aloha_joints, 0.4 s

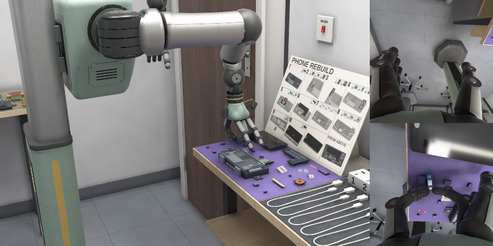R joints 90 2 -117 79 -67 3 -116, 520 -5 12, 1 -7 -100, 24 -97 7, 4, tips 0 -13 129, 23 96 134, 0 9 131, -23 93 137. L joints 148 67 -137 133 -83 20 -122, 379 349 254, 0 0 -100, 0 -100 0, 126, tips 0 76 145, 23 -74 147, 0 -74 147, -23 -74 147. Torso joints 710. Base. Camera -225 -1324 632, 36 87 -34, 92 -40 -4
[2.591, 1.171, -2.389, 2.317, -1.453, 0.354, -2.128, 1.00, 0.000, 0.076, 0.145, 0.023, -0.074, 0.147, 0.000, -0.074, 0.147, -0.023, -0.074, 0.147, 1.563, 0.041, -2.037, 1.387, -1.173, 0.044, -2.025, 0.03, 0.000, -0.013, 0.129, 0.023, 0.096, 0.134, 0.000, 0.009, 0.131, -0.023, 0.093, 0.137, 0.710, 0.000, 0.000, 0.000]

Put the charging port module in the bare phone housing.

[2.591, 1.171, -2.389, 2.317, -1.453, 0.354, -2.128, 1.00, 0.000, 0.076, 0.145, 0.023, -0.074, 0.147, 0.000, -0.074, 0.147, -0.023, -0.074, 0.147, 1.579, 0.046, -2.026, 1.400, -1.186, 0.053, -2.019, 0.00, 0.000, -0.011, 0.128, 0.023, 0.091, 0.138, 0.000, 0.006, 0.129, -0.023, 0.091, 0.138, 0.710, 0.000, 0.000, 0.000]
